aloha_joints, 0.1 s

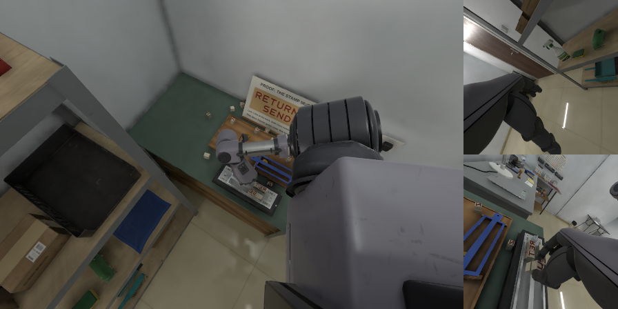R joints -27 27 109 55 -105 -127, 131 -339 892, -4 2 -100, -73 68 4, 5, tips 15 33 124, 22 59 126, 5 45 63, -12 43 56, -28 40 51. L joints -34 5 123 146 57 -149, 276 281 932, -1 34 -94, -92 -37 -12, 96, tips 15 12 123, 26 -105 124, 5 -106 125, -16 -106 122, -40 -102 103. Torso joints 661. Base. Head -83 66. Camera 167 -59 1751, 5 -40 -91, -99 -12 0
[-0.601, 0.079, 2.150, 2.547, 0.998, -2.601, 1.00, 0.015, 0.012, 0.123, 0.026, -0.105, 0.124, 0.005, -0.106, 0.125, -0.016, -0.106, 0.122, -0.040, -0.102, 0.103, -0.477, 0.473, 1.894, 0.953, -1.831, -2.217, 0.05, 0.015, 0.033, 0.124, 0.022, 0.059, 0.126, 0.005, 0.045, 0.063, -0.012, 0.043, 0.056, -0.028, 0.040, 0.051, 0.661, 0.000, 0.000, 0.000, -1.452, 1.151]

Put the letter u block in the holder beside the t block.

[-0.601, 0.076, 2.149, 2.546, 0.997, -2.602, 1.00, 0.015, 0.012, 0.123, 0.026, -0.105, 0.124, 0.005, -0.106, 0.125, -0.016, -0.106, 0.122, -0.040, -0.102, 0.103, -0.495, 0.526, 1.884, 1.048, -1.774, -2.270, 0.00, 0.018, 0.047, 0.120, 0.021, 0.045, 0.120, 0.005, 0.045, 0.063, -0.012, 0.043, 0.056, -0.028, 0.040, 0.051, 0.661, 0.000, 0.000, 0.000, -1.452, 1.151]
